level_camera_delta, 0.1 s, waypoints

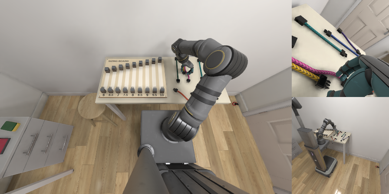R 288 574 463, 0 100 1, 93 1 -36, 32, tips 13 17 104, 18 61 105, 4 62 105. Base. Head 0 66. Camera 1415, 0 91 41, 100 0 0

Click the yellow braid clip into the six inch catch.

R496524495500517500499t500500500i500500500m500500500 B500501500 E503498
